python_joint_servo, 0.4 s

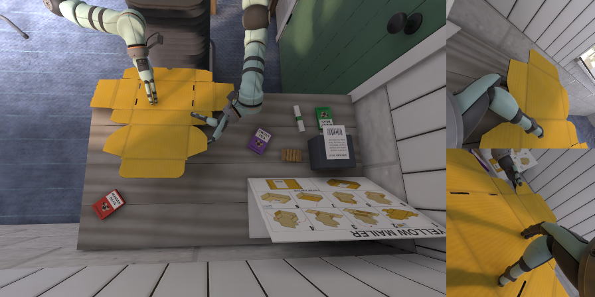R joints 28 26 -51 116 10 -86 77, 454 -48 775, 33 0 -94, 92 24 32, 81, tips 12 -11 103, 18 89 104, 4 92 105. L joints 39 19 -5 66 102 -60 41, 618 101 837, -6 -98 -17, -97 1 26, 81, tips 13 11 103, 18 -89 104, 3 -90 105. Torso joints 212. Base. Camera 814 144 1500, -20 7 -98, 1 100 7
right.servo_j([0.494, 0.450, -0.894, 2.030, 0.179, -1.508, 1.351])
right.gripper.move(0.081)
right.move_thumb(0.012, -0.011, 0.103)
right.move_index(0.018, 0.089, 0.104)
right.move_middle(0.004, 0.092, 0.105)
left.servo_j([0.675, 0.329, -0.095, 1.157, 1.784, -1.043, 0.721])
left.gripper.move(0.081)
left.move_thumb(0.013, 0.011, 0.103)
left.move_index(0.018, -0.089, 0.104)
left.move_middle(0.003, -0.090, 0.105)
torso.move(0.212)
base.move(0.000, 0.000, 0.000)

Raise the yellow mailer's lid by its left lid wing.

right.servo_j([0.567, 0.409, -0.780, 1.948, 0.581, -1.666, 1.293])
right.gripper.move(0.073)
right.move_thumb(0.015, -0.009, 0.104)
right.move_middle(0.005, 0.088, 0.106)
left.servo_j([0.582, 0.347, -0.111, 1.384, 1.742, -0.995, 0.881])
left.move_thumb(0.013, 0.010, 0.103)
